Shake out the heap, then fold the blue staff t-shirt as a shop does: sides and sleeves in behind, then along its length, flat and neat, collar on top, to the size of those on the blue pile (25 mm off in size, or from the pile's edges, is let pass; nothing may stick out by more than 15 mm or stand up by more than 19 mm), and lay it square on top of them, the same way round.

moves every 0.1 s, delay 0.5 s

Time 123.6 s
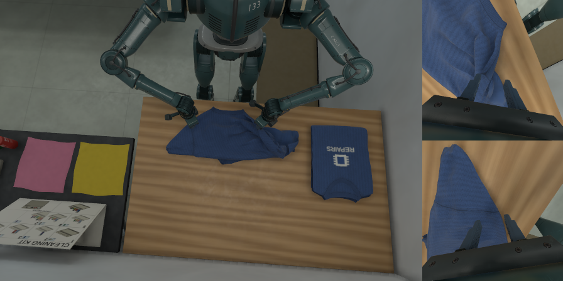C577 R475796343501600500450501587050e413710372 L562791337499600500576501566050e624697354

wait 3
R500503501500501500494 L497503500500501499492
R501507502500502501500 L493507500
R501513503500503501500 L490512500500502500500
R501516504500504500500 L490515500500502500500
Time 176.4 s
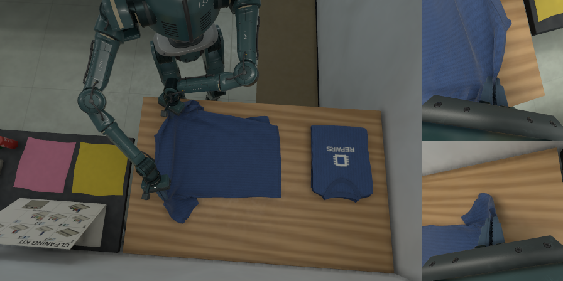C577 R449790252521582447402514483003e398707334 L453790345484595474416500554004e533715363

R492513498499500503500 L495514503502500499500
R491513499499500504500 L494514503502500498500
R490512499499500504500 L492514503
R488511498499500503500 L490514504502500499500e487514508
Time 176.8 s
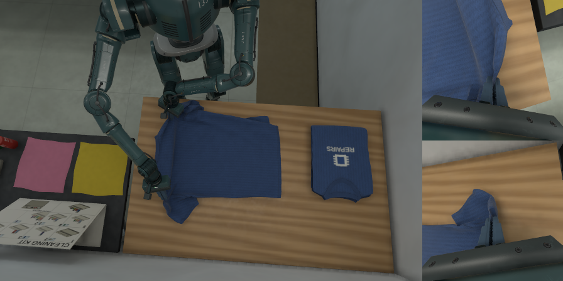C577 R447797252517583447402509483003e401711334 L452797345486596475415502553004e530719364

R487511498499500503500 L489513504502500499500e488518511
R489509499500500503500 L491510504502500499500e489514509
R492505498 L493508503
R495502498499500501500
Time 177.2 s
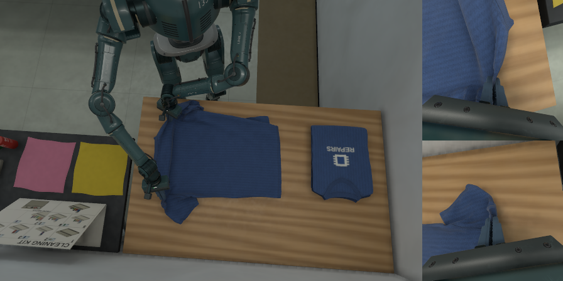C577 R443803252514583447402504482003e403714334 L449803345488596476415503553004e525721365

L498504503
hold
hold
hold
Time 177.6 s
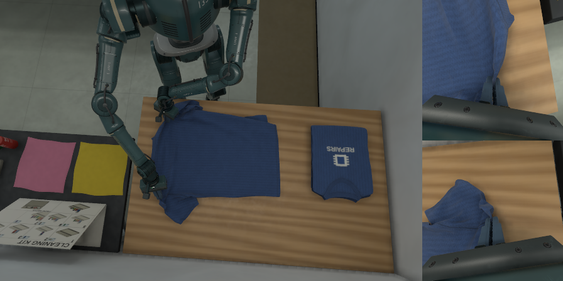C577 R439807253511584447402501481003e404717335 L446807346490597477415504552004e520727369

hold
R498499497500500500533 L499503503502501500532
hold
L499502501501500500500
R501500500
hold
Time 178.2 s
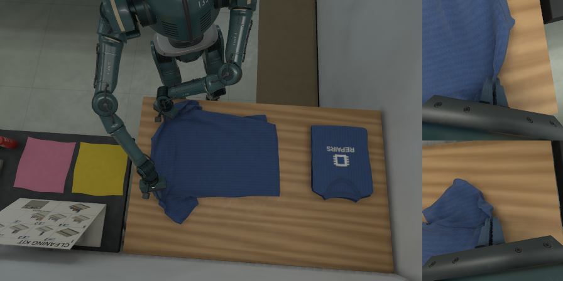C577 R438808253510584447402500481003e404717335 L445808346490597477415504552004e519727369

hold
hold
hold
hold
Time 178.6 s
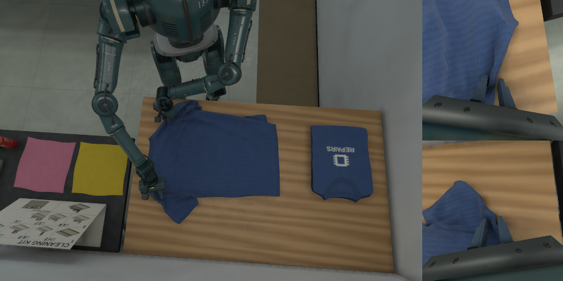C577 R438807252510584447402500481026e404717335 L445809347490597478415503553028e519728370

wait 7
L500500502
hold
hold
hold
hold
R499493503 L499493501
